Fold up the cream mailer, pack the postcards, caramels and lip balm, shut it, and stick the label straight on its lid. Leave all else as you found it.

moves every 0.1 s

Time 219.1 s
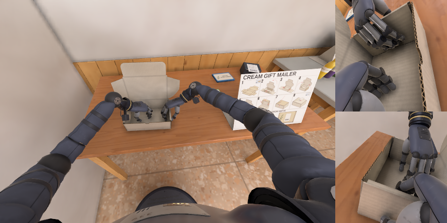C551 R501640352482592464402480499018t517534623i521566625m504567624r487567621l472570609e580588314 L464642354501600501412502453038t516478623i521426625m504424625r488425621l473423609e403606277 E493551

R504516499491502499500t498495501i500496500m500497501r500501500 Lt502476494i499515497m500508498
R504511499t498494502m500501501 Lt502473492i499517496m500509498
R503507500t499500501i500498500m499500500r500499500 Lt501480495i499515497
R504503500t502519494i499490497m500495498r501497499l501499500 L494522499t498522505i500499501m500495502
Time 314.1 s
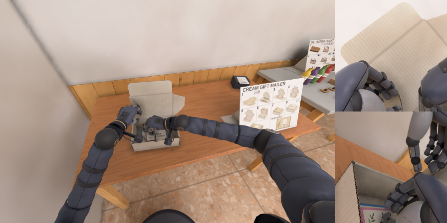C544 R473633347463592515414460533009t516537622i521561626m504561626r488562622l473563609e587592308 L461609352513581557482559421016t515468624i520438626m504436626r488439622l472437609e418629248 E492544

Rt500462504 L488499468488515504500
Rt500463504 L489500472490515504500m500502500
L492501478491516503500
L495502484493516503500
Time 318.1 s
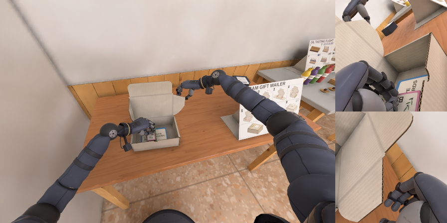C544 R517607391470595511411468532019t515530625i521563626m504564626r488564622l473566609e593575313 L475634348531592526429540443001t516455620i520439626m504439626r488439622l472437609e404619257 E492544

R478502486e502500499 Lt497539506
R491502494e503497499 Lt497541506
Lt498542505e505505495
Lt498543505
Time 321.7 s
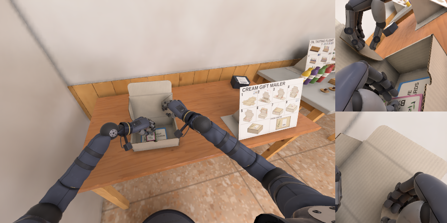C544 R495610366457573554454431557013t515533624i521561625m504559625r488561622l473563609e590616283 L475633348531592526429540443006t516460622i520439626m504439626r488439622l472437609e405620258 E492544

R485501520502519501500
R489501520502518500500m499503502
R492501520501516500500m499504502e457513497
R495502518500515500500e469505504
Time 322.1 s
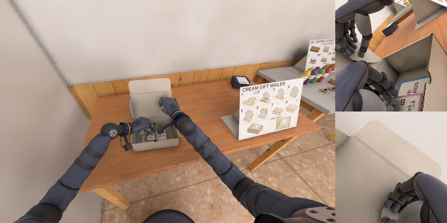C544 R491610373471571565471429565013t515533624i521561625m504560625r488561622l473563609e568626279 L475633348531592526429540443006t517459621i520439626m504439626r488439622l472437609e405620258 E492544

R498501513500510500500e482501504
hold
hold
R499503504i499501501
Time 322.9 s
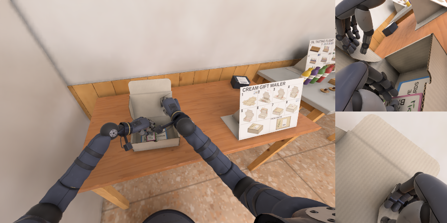C544 R494609369474574561470433568015t515533624i520561626m504564626r488561622l473563609e570626280 L476633348531592526429540443006t517460620i520439626m504439626r488439622l472437609e405620257 E492544

R515501469490487496500i501500500m500501501
R517501470491488495500
R518501472491488494500m501499500
R520500473490488494500m501498499e544473504 Lt499541505
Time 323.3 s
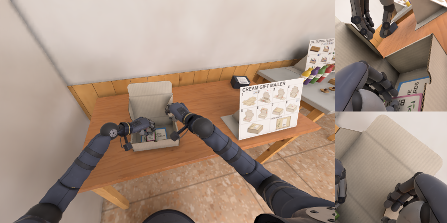C544 R502609355470583546453445569015t515533624i521561626m504564627r488561622l473563609e588619280 L475633348531592526429540443006t517460620i520439626m504439626r488439622l472437609e405620258 E492544

R521499475490489494500m500498499
R514499484493492496500m500498499
R505500495 Lt499540505
hold
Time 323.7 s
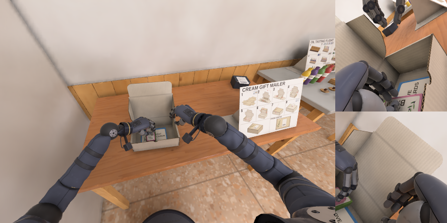C544 R507609348470588537445452568014t515533624i521561626m504562625r488561622l473563609e600611281 L475633348531592526429540443006t517460621i520439626m504439626r488439622l472437609e405620258 E492544

R499502502 Lt499540504
R499502502499500500500
Lt499541504
hold
R497496502500502500500t500494500i500506500m500505500r500506500l500506500
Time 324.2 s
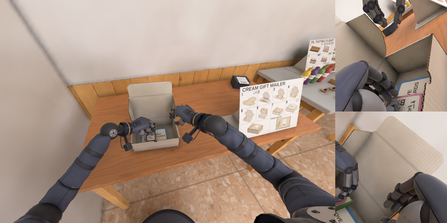C544 R507609348470588537445453568014t515533624i521561626m504561625r488561622l473563609e600611281 L475633348531592526429540442006t517460620i520439626m504439626r488439622l472437609e405620257 E492544

R489479502500507500500t500489500i500511500m500510500r500511500l500510500 Lt498541505
R481463502499511500500l500510500
R477457502499513500500
R477457504499513500500
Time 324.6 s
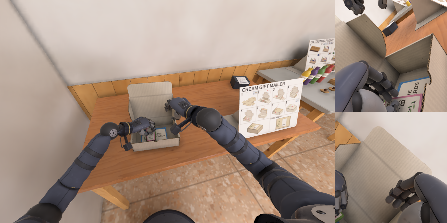C544 R501595348475588540455453576034t515523624i521571626m504571625r488572622l473574609e585613292 L475633348531592526429540443006t517460621i520439626m504439626r488439622l472437609e405620258 E492544

R478458507498512502500
R478460511497511504500 Lt498541504
R478462516496511505500
R478464520495510507500e467466532 Lt498541504
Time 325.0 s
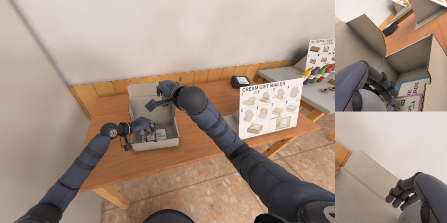C544 R491576352478589541472454584035t515522624i521572626m504571625r488572622l473574609e563605307 L475633348531592526429540443006t516460621i520439626m504439626r488439622l472437609e405620258 E492544

R479466524495508507500e485456532
R482473529496507506500e496455527 Lt497542504
R486485536497504505500e501468516
R490498538499502503500e500485507
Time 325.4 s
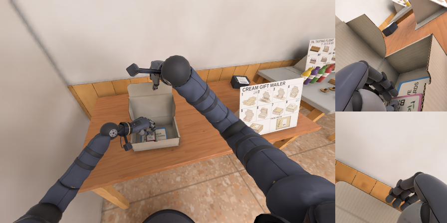C544 R483564363474589538485458589035t515522624i521572626m504571625r488572622l473574609e558587319 L475633348531592526429540443006t516460621i520439626m504439626r488439622l472437609e405620258 E492544

R494510531
R497518520
R499522510
R499524504e501519490
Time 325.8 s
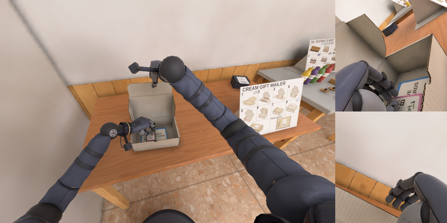C544 R482569372473589538486458590035t515522624i521572626m504571625r488572622l473574609e559588318 L476633348531592526429540443006t516460621i520439626m504439626r488439622l472437609e405620258 E492544

R499525503
R499522503
R500513503
hold
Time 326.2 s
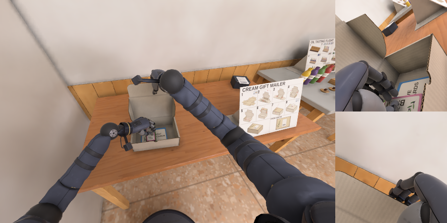C544 R482578372473588538486457589035t515522624i521572626m504571625r488572622l473574609e560595314 L475633348531592526429540443006t516460621i520439626m504439626r488439622l472437609e405620257 E492544

Lt497541504
hold
Rt500505500i500494500m500495500r500495500l500495500
hold
Rt500505500i500494500m500495500r500495500
Rt500504500i500494500m500495500r500495500l500495500
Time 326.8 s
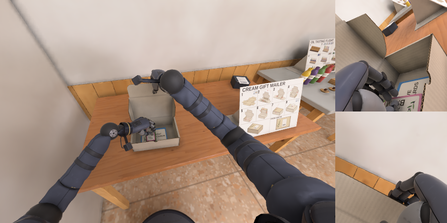C544 R482578372473588538486457589025t515526624i521566626m504567625r488567622l473570609e560595314 L475633348531592526429540443006t516460620i520439626m504439626r488439622l472437609e405620258 E492544

Rt500504500i500494500m500495500r500495500l500495500
Rt500504500i500494500m500495500r500495500l500495500 Lt497540504
Rt500504500i500493500m500494500r500495500l500495500
Rt500504500i500493500m500495500r500495500l500495500
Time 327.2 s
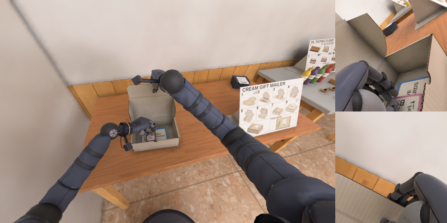C544 R482578372473588538486457589014t515531624i521559626m504560626r488561622l473564609e560595314 L475633348531592526429540442006t516460620i520439626m504439626r488439622l472437609e405620257 E492544

Rt500504500i500493499m500494500r500495500l500495500 Lt497540505
Rt500504500i500493499m500494500r500495500l500495500 Lt497539505
Rt500505500m500494500r500495500l500495500
Rt500503500i499499500r500495500l500495500 Lt497538505
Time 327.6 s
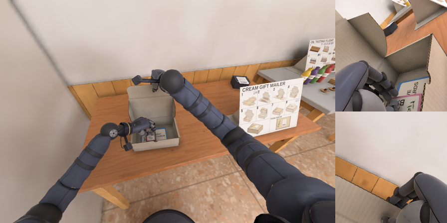C544 R482577372473588538486457589003t515535625i522553626m504553626r488555622l473557609e560595314 L475633348531592526429540442006t516460620i520439626m504439626r488439622l472437609e405620257 E492544

Rt501510497i499495498m500498499r500493500l500492500
Rt502523490i498488494m500496496 Lt497537506
Rt504534482i498481490m500493494l501497499
Rr501494497l502496498 Lt497537506
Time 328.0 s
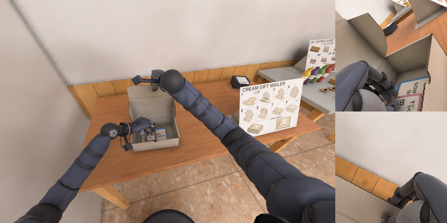C544 R482578372473589538486458589000t515538624i521551625m504551624r487550623l472553610e560595314 L475633348531592526429540443005t516459621i520439626m504439626r488439622l472437609e405620258 E492544

R499501503t505533483i499482492m501493497r501493497
Rl502497499
Rt504533483l502497499
R499502503i499482491r502493497
Lt497539505
hold
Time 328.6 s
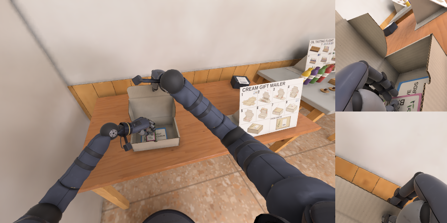C544 R482578372473589538486458589000t515538624i520550625m505550624r487549623l472552610e560595314 L475633348531592526429540443005t516459621i520439626m504439626r488439622l472437609e405620257 E492544

R499503502502501500500 Lt497539504
R500504498509501501500 Lt497540504
R500505495515501502500
R501506494518501503500 Lt497541504
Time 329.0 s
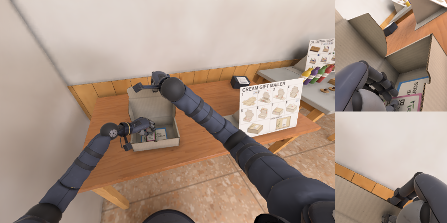C544 R482578370472583548487447584000t515538624i520550625m505550624r487549623l472553610e563598312 L475633348531592526429540443006t516459621i520439626m504439626r488439622l472437609e405620258 E492544

R501507493518501503500
R501508493518501503500
R501509494519501503500m499495497r501493496
R501510494519501503500
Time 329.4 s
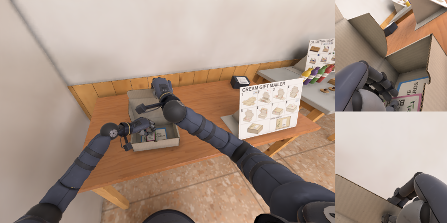C544 R482579367468565569489425566000t515538624i521551625m505550624r487549622l472553610e569607304 L475633348531592526429540443006t516460620i520439626m504439626r488439622l472437609e405620258 E492544

R501512493518501503500e512519478 Lt497540505
R501514493518501503500e511519477
R501516493519501503500e509521474 Lt498539505
R501518493518501504500e507520473
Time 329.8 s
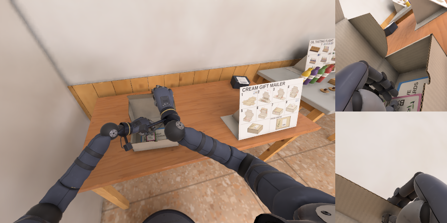C544 R483581363466545582492411546000t515538623i521551625m503550624r486549622l472553610e574615295 L476633348531592526429540443006t516460620i520439626m504439626r488439622l472437609e405620258 E492544

R501520494518501504500t503532484m501495498r503492496
R501522496518501503500
R500524499517501503500
R500524502514500503500
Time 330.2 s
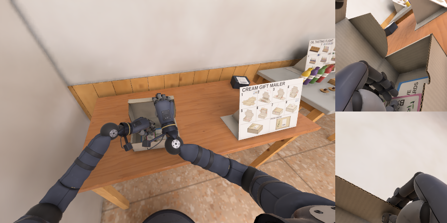C544 R484587359465516592497401516000t515539623i521551625m504551625r488550623l473552610e576621286 L476633348531592526429540443006t516460620i520439626m504439626r488439622l472437609e405620258 E492544

R499524504512500502500
R499523507509500502500
R498520509506500501500 Lt498538505
R498517510
